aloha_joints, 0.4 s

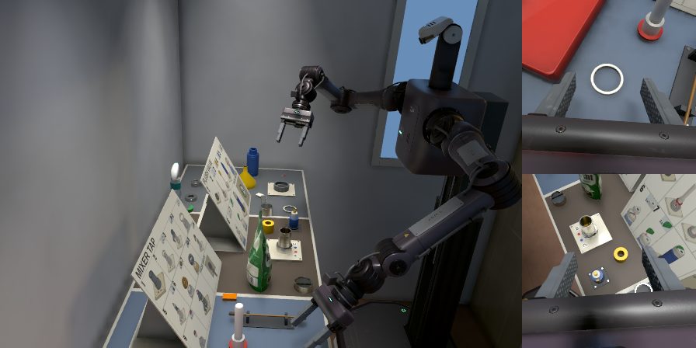R joints 66 43 -46 107 -77 0 -102, 524 -47 329, 27 66 -71, 93 -38 0, 73. L joints 23 90 -63 86 -4 -10 -77, 503 624 79, 70 25 -67, 34 -94 0, 73. Torso joints 763. Base. Camera 624 1434 860, 0 -91 -41, -100 -2 4
[0.410, 1.572, -1.108, 1.497, -0.066, -0.175, -1.337, 0.66, 1.159, 0.759, -0.794, 1.861, -1.337, 0.002, -1.787, 0.66, 0.763, 0.000, 0.000, 0.000]

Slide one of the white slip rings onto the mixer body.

[0.439, 1.375, -1.087, 1.269, -0.079, -0.135, -1.442, 0.66, 1.159, 0.760, -0.794, 1.863, -1.337, 0.003, -1.786, 0.66, 0.763, 0.000, 0.000, 0.000]
